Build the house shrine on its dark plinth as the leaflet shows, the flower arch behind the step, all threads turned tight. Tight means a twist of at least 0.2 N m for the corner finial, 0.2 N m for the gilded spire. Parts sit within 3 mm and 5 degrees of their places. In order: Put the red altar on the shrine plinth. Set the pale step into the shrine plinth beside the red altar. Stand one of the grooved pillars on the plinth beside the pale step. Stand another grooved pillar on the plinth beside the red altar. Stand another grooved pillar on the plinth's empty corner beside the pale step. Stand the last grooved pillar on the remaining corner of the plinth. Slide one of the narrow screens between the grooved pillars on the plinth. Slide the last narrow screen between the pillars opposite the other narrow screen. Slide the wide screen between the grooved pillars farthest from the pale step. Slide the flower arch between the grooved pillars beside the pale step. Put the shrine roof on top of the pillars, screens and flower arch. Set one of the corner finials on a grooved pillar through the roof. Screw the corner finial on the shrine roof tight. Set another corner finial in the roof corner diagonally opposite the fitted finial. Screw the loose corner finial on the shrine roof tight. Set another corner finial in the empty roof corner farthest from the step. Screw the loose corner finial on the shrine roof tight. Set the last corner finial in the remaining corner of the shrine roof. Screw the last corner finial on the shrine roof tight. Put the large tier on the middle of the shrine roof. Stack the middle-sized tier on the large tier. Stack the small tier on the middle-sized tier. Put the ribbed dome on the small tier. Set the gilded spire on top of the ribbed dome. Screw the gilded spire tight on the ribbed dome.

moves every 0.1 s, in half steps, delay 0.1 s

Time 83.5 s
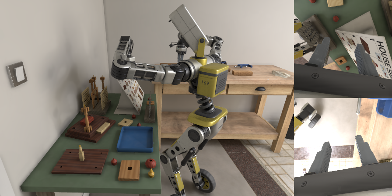C523 R572581641500600500479500598047e643540636 L467581540500600500431500573048e465552473

B541498435
R500500500 B536498442
B531498451
B524499461
R500498500 B517500472
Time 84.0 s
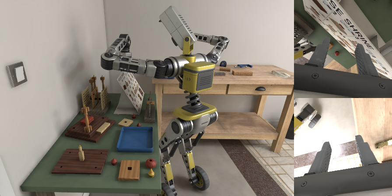C523 R587581658500600500504500600047e655540636 L461581586500600500451500587048e442552524

L498500496 B510500484
R497498499500498500500
hold
R499500498 L501498497
hold
